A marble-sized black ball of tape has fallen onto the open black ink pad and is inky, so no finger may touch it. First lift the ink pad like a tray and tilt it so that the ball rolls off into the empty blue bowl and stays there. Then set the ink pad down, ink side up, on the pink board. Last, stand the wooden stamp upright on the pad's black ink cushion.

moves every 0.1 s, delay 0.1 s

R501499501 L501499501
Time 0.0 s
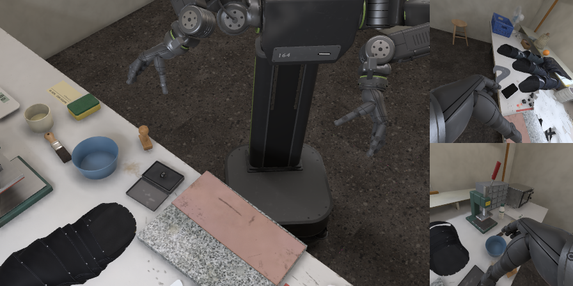C547 R456687471480586453408500540081t513490603i518589604m503590605r489590602l476588586e463619546 L577691430431552450429461558080t513510603i518411604m503410605r489410602l476412586e660648486

hold
Ri501500500r500491501l500498501
Rm501500500r500464495l502480506
Ri502500500m502500500r502446473l505455497 L500500501
Rr502456456l506448473
Rl504466460
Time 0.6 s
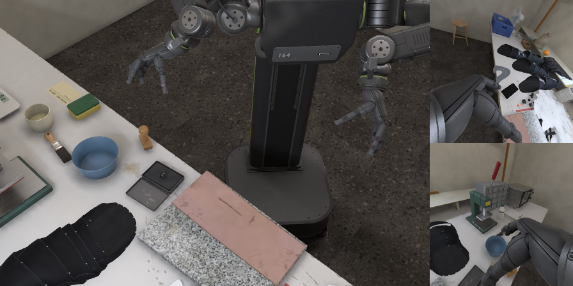C547 R456687471480586454408500540081t513490603i519589604m504590605r489554597l478567591e463619546 L577691429431552450429461558080t513510603i518411604m503410605r489410602l476412586e660648486

hold
Rl500500487
Rr500500498l501500498
R501502500499501498500r500500498l500500498
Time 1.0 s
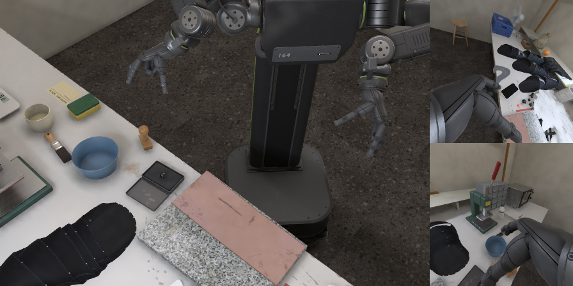C547 R456687471480586454408500540081t513489603i520589604m505590605r491533559l482532552e463619546 L577691429431552450429461558080t513510603i518411604m503410605r489410602l476412586e660648486

R507513496497504490500e495503493
R517530490493511476500r500500498e489507484
R531549482488522458500e482512474
R545561474485537443500e475520466
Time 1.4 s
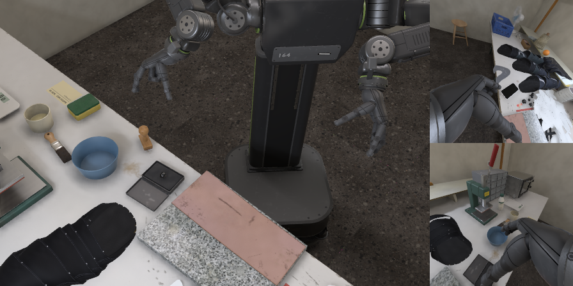C547 R461696468496586449417526550081t513489603i520589604m505590605r491533557l482532550e460621541 L577691430431552450429461558080t513510603i518411604m503410605r489410602l476412586e660648486

R554565467484554431500r500500499e471529461
R555560459487572425500e468539460
R544553452492588424500e467547463
R522548448500598427500e468552469
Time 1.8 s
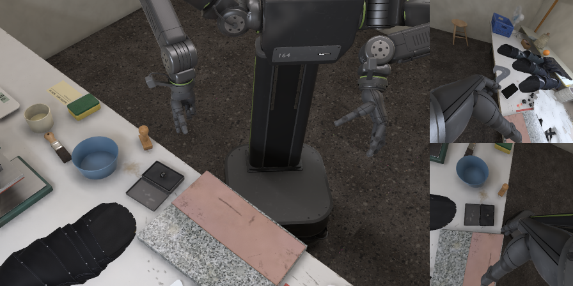C547 R479716455516571431499570571081t513489603i520589604m505590605r491533556l482532550e453629530 L577691429431552450429461558080t513510603i518411604m503410605r489410602l476412586e660648486

R497547450506601434500e471554476
R475548459510596444500e475552485
R463547472511583455500e480546492
R462541485509565468500e486536497
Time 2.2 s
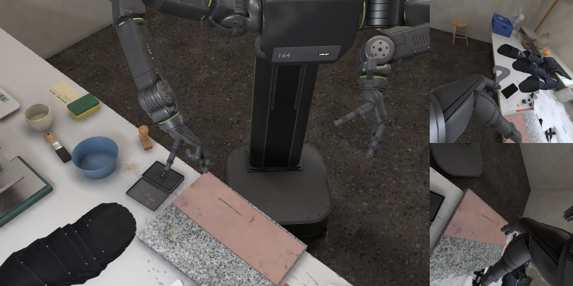C547 R477733438486575436597523506081t513489603i520589604m505590605r491533556l482532550e443646520 L577691429431552450429461558080t513510603i518411604m503410605r489410602l476412586e660648486

R472528494506542481500
R486514499503521491500
hold
hold
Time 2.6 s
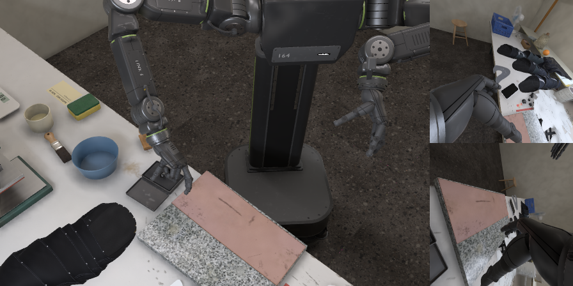C547 R467743436477585452591502460081t513489603i520589604m505590605r491533556l482532550e440656519 L577691429431552450429461558080t513510603i518411604m503410605r489410602l476412586e660648486

hold
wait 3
R501498502
hold
R501498502
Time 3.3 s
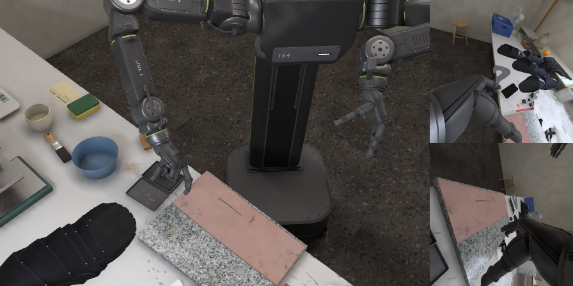C547 R467743436477584452591502459081t513489603i520589604m505590605r491533556l482532550e440656519 L577691429431552450429461558080t513510603i518411604m503410605r489410602l476412586e660648486

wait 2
R502498500499501499500
R507499497498503496500
R515499492495508491500
R522498486493514485500
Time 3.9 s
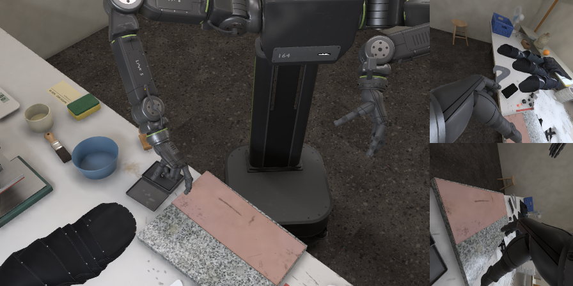C547 R468742436478584451591500458081t513489603i520589604m505590605r491533556l482532550e439656519 L577691429431552450429461558080t513510603i518411604m503410605r489410602l476412586e660648486

R525496482491522478500
R522494482491529473500e487559518
R512494487494536469500e490571526
R498498497499542468500e496579535
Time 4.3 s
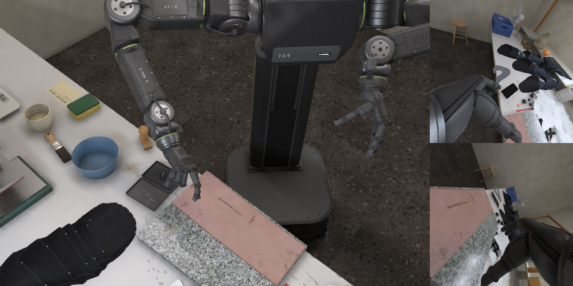C547 R476742430486584448576475439081t513489603i520589604m505590605r491533556l482532550e436670522 L577691429431552450429461558080t513510603i518411604m503410605r489410602l476412586e660648486

R486504510505545467500e504579541
R476511525511545467500e512576549
R471516538516541469500e519568553
R472521548518536471500e525559553
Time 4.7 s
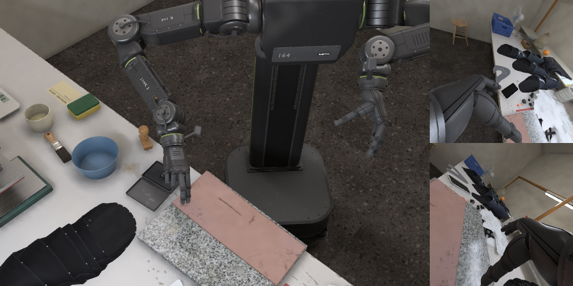C547 R474743431495590457521459411081t513489603i520589604m505590605r491533556l482532550e436696535 L577691429431552450429461558080t513510603i518411604m503410605r489410602l476412586e660648486

R476521552519530474500e527547549
R483519550517524478500e526536542
R489514542514517484500e522525532
R494509529510511490500e515515520
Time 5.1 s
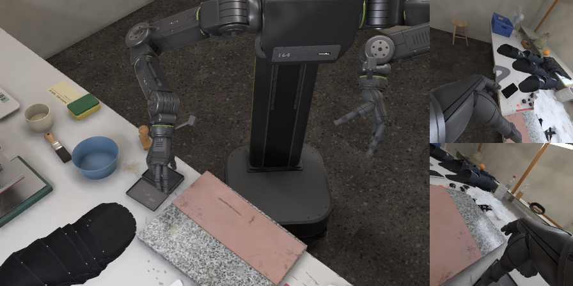C547 R465750448514596477474481405081t513489603i520589604m505590605r491533556l482532550e444714553 L577691430431552450429461558080t513510603i518411604m503410605r489410602l476412586e660648486

R497505516e508507510
R500502507503502498500
hold
hold
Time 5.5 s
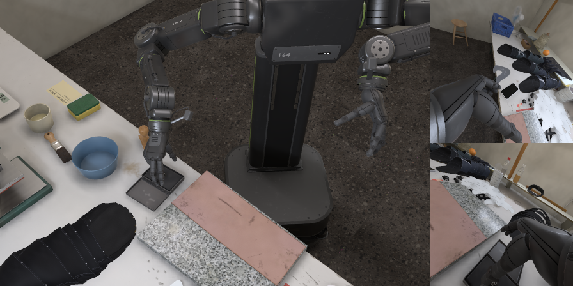C547 R463753456521596484464492407081t513489603i520589604m505590605r491533556l482532550e448718559 L577691429431552450429461558080t513510603i518411604m503410605r489410602l476412586e660648486

hold
R497505507501504502500
R494513512502509504500
R492519516504513505500
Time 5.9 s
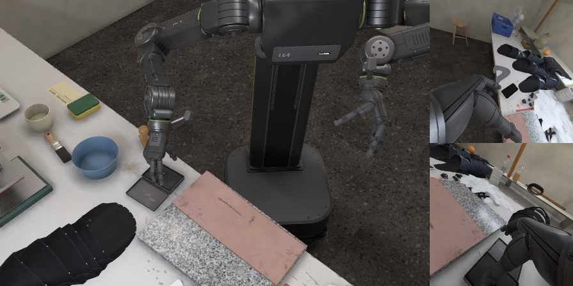C547 R463754457519597484462493408081t513489603i520589604m505590605r491533556l482532550e449718559 L577691429431552450429461558080t513510603i518411604m503410605r489410602l476412586e660648486

R492522517505514506500
R493522515505514506500
R495522513504512506500
R496523510503509505500
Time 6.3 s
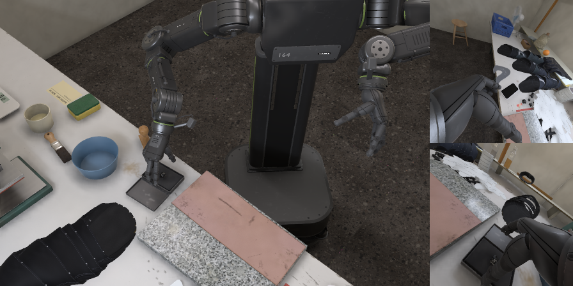C547 R460762462510599487447494415081t513489603i520589604m505590605r491533556l482532550e453723562 L577691429431552450429461558080t513510603i518411604m503410605r489410602l476412586e660648486

R497522507502506503500
R498520505
R499515503
R500509502
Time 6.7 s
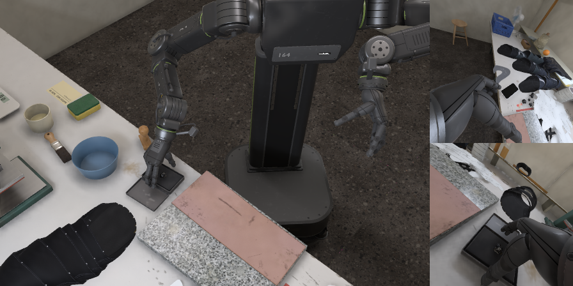C547 R458770464506599489442494419081t513489603i520589604m505590605r491533556l482532550e458728564 L577691429431552450429461558080t513510603i518411604m503410605r489410602l476412586e660648486

hold
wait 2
Rt500502501i500495501m500497500
Rt500508501i500492501m500492500
Rt500511501m500488500
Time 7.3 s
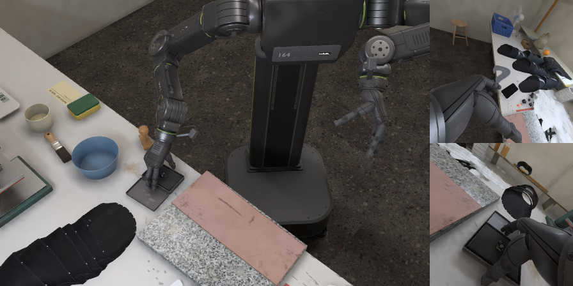C547 R458771464506599489442494419081t513490603i520588605m505589605r491533556l482532550e458728564 L577691429431552450429461558080t513510603i518411604m503410605r489410602l476412586e660648486

Rt500507500i500495500m500490500
Rt499500500i500495500m500495500
Rt500510502i500496501r500501499
Rt501531500i499487502m500487500r500500498l501501498
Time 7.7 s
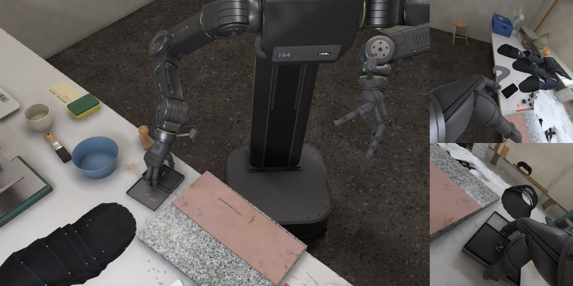C547 R458771464506599489442494419072t513496604i520581605m505581605r491533556l482532550e458728564 L577691429431552450429461558080t513510603i518411604m503410605r489410602l476412586e660648486

Rt503550492i499479500m500478497r500500497
Rt504552488i498474499m499474496
Rt504550488i498472498m499475496r500500497l500500498
hold
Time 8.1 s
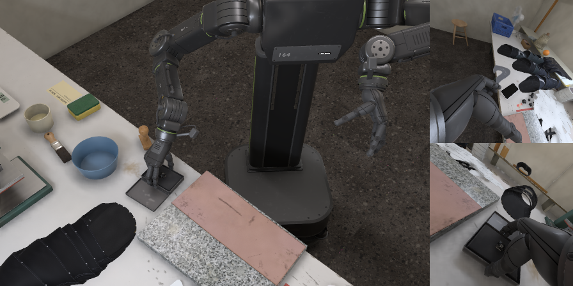C547 R458771465505599488442494419066t512501605i520580606m506580605r491533553l482533548e458728564 L577691430431552450429461558080t513510603i518411604m503410605r489410602l476412586e660648486

Rr500500498l500500498
Rr500500498l501500498
hold
Rr500500498l500501498
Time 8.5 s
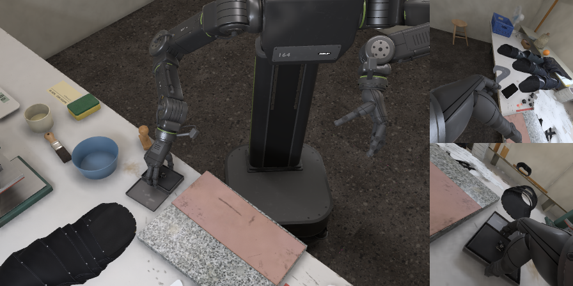C547 R458771464505599488442494419066t512501605i520580606m506580605r492533551l482533546e458728564 L577691430431552450429461558080t513510603i518411604m503410605r489410602l476412586e660648486

R500497501e496494498 L501495501e500497500
R500490501e496487498 L501488501e500490500
R500481501r500501498l500501498e497480499 L500480501e500481500
R501472501e498475499 L501472502e500475501
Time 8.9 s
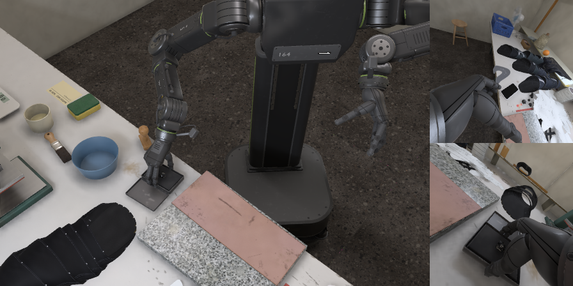C547 R458770465506599489442494419066t512501605i519579606m505580605r492533549l482534544e458726564 L577690429431552450429461558080t513510603i518411604m503410605r489410602l476412586e660647486

R501468501e498473499 L501469502e500473501
R501470501e499474499 L501471501e500474500
R501472501r500501500e500475499 L501473501e500475500
R501474500i499480499m500471495e500475499 L501475501e500475500
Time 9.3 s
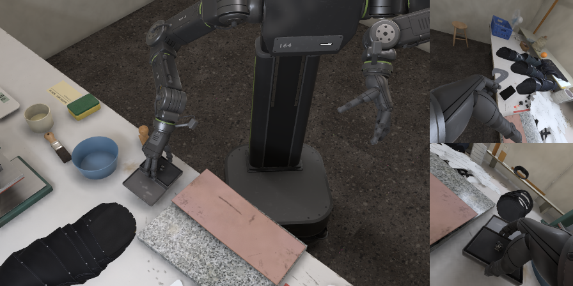C547 R458760465506599489442494419062t513503605i519574606m505581605r492534547l482535543e457717564 L577680430431552450429461558080t513510603i518411604m503410605r489410602l476412586e660638486

R501473500e500475499 L501474501e500475500
R501474501e500475499 L501474501e500475500
R500475501r500501499e500475500 L501475501e500476499
R500475501e500475500 L501475501e500475499
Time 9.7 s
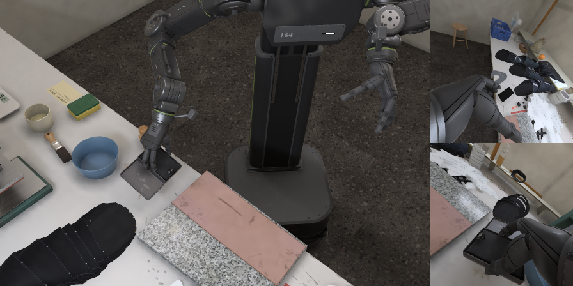C547 R458751464506599489442494419062t513503605i520574606m505581605r492535547l482535543e457708564 L577671429431552450429461558080t513510603i518411604m503410605r489410602l476412586e660629486

R500478501e501476500 L501478501e500476499
R501484501e502481500 L501484502e500481498
hold
hold
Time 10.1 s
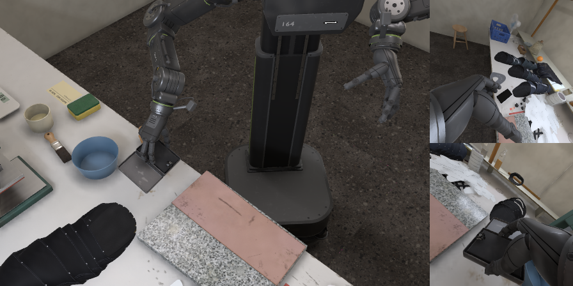C547 R458743464506599489442495419062t513503605i520575606m505581605r492536547l482535543e458699564 L577663430431552450429461558080t513510603i518411604m503410605r489410602l476412586e660620486

hold
hold
L501499501
hold
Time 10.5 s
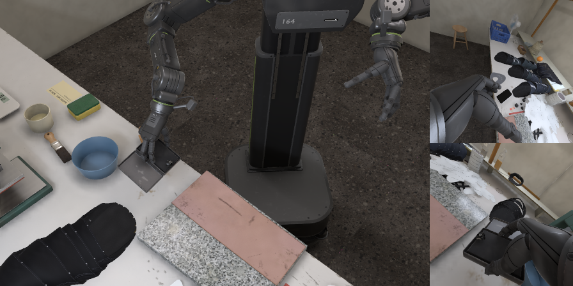C547 R458743464506599489442494419062t513503605i520575606m505581605r492536547l482535543e458699564 L577663430431552450429461558080t513510603i518411604m503410605r489410602l476412586e660620486

R498499502
R491500505
R482502509
R472504514500501501500
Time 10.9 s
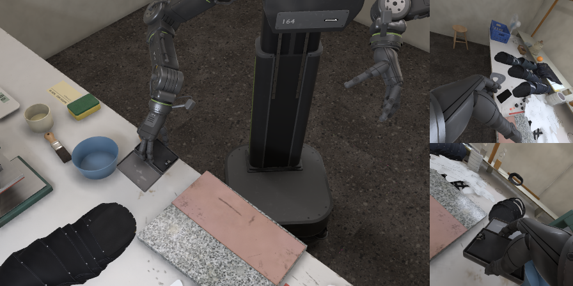C547 R456743465506599489442494419063t513503605i520575606m505581605r492536547l482535543e458698564 L577663429431552450429461558080t513510603i518411604m503410605r489410602l476412586e660620486

R463505518500502501500
R455506522501503501500
R448507525501504502500
R444507526501505502500e494481512
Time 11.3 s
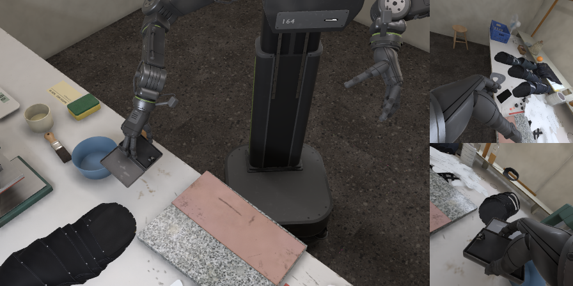C547 R442745471505599489440495420063t513503605i520575606m505581605r492536547l482535542e456694569 L577663430431552450429461558080t513510603i518411604m503410605r489410602l476412586e660620486

R443507527501506503500e493482509
R442506527501506503500e498492506
R442505527501506503500e500497504
R442504527501506503500e503503501 L501499501
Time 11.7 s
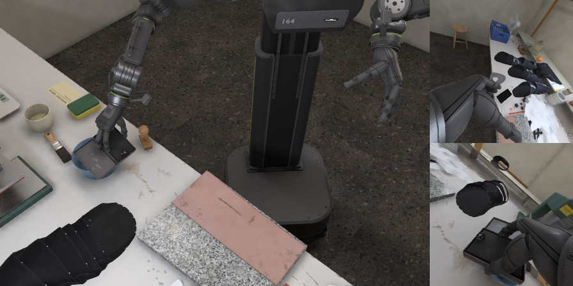C547 R422748480502599490435494424063t513503605i520575606m505581605r492536547l482535542e454688573 L577663430431552450429461558080t513510603i518411604m503410605r489410602l476412586e660620486

R445503527501506503500e499501498
R450502524501506502500e499503495
R457501521501504502500e499504494
R465500516501503502500
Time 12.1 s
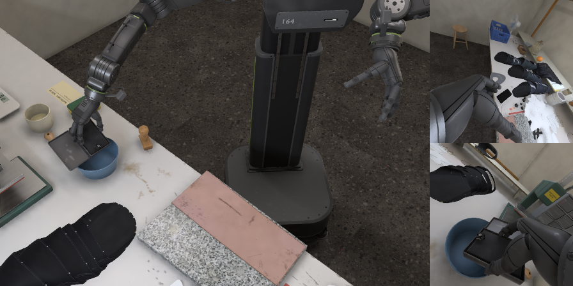C547 R402750488500600491430493429063t513503605i520575606m505581605r492536547l482535542e454688573 L577663430431552450429461558080t513510603i518411604m503410605r489410602l476412586e660620486

R475500512t502547488
R487499507
R496499504500501501500
hold
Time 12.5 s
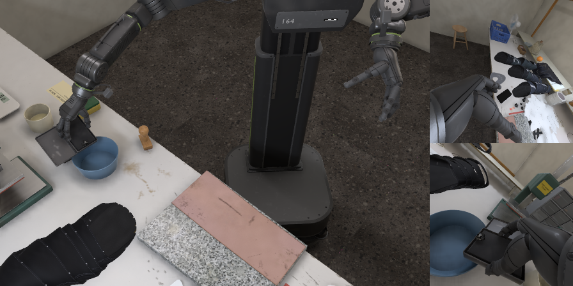C547 R393750492498600492429493430063t512503605i520575606m505581605r492536547l482535542e453688571 L577663429431552450429461558080t513510603i518411604m503410605r489410602l476412586e660620486

hold
hold
hold
R507492502504500504500
R513484502508500507500
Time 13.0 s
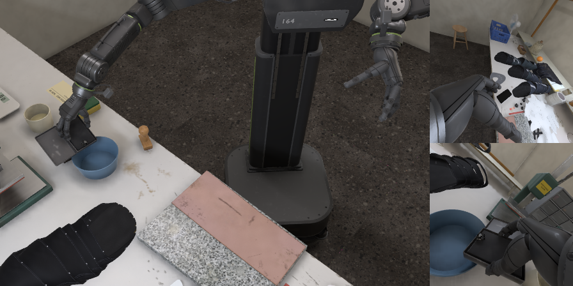C547 R393750492498600492429493430063t512503605i520575606m505581605r492536547l482535542e454688571 L577663429431552450429461558080t513510603i518411604m503410605r489410602l476412586e660620486

R517479502512500511500
R517479501514500514500
R515484498515500515500
R512488495516500516500t505547488m500470495
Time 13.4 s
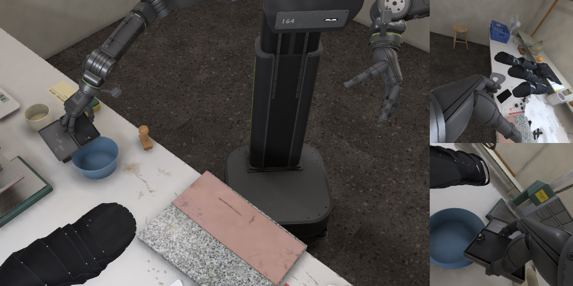C547 R398744493484598506430493429063t511503605i520575606m505582605r492536547l482535542e455689573 L577663430431552450429461558080t513510603i518411604m503410605r489410602l476412586e660620486

R510492493516500516500
R509494493516500515500
R509495493516500515500
R509496492516500515500
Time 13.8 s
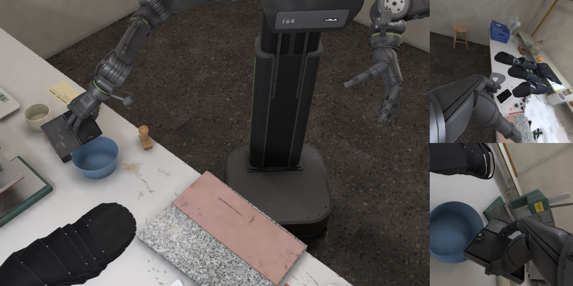C547 R401741492467592523431493428063t513503605i520575606m505581606r492536547l482535542e454690570 L577663429431552450429461558080t513510603i518411604m503410605r489410602l476412586e660620486

R508497493514500514500e488497481
R507498494512500511500
R504498497507500507500
hold
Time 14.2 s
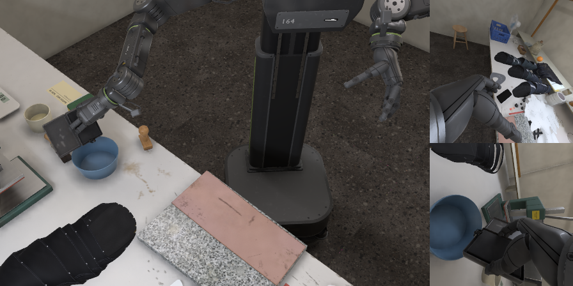C547 R403740489453579538432494427063t513503605i520575606m505581606r492536547l482535542e450690563 L577663429431552450429461558080t513510603i518411604m503410605r489410602l476412586e660620486

hold
hold
hold
hold
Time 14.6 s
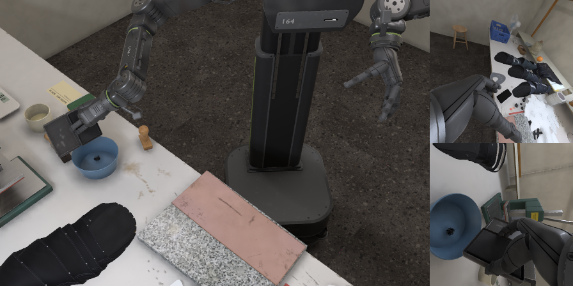C547 R403740489450577540432494427063t513503605i520575606m505581606r492536547l482535542e450690562 L577663430431552450429461558080t513510603i518411604m503410605r489410602l476412586e660620486

R515496494500499499500
R527492488499499498500e494495492
R536491483496499497500e470457480
R538493482494500494500e458432469
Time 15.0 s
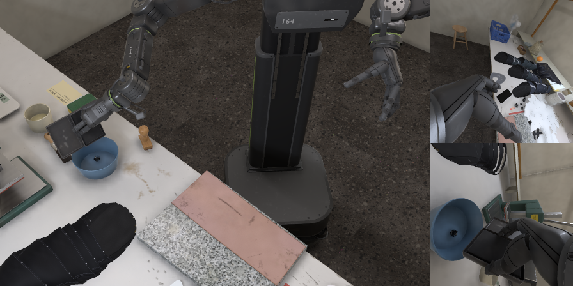C547 R407739487451578540432495427063t513503605i520575606m505581606r492536547l482535542e449690561 L577663430431552450429461558080t513510603i518411604m503410605r489410602l476412586e660620486

R541496482492500492500e463434463
R548498479490500489500e478457465
R555499476488499487500e488477471
R559500474486499485500e493488474
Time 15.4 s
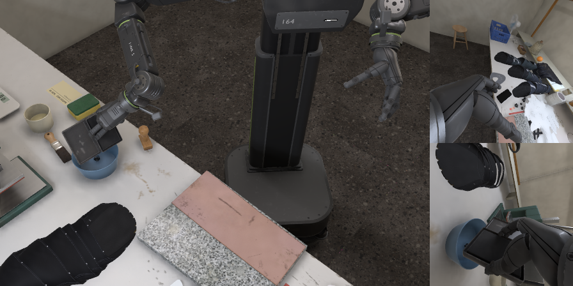C547 R421738480457585532432493427063t513503605i520575606m505581606r492536547l482535542e438670551 L577663429431552450429461558080t513510603i518411604m503410605r489410602l476412586e660620486

R559502474485499484500
R559505473484499483500
R558507474484499483500
R557509474484499482500
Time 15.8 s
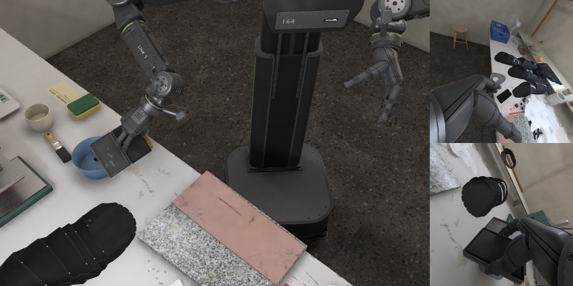C547 R442739471473595516432493427063t513503605i520575606m505581606r492536547l482535542e436666541 L577663430431552450428461558080t513510603i518411604m503410605r489410602l476412586e660620486

R557510474484499482500
R558512474483499482500
R559513473483498483500
R559514473483498484500
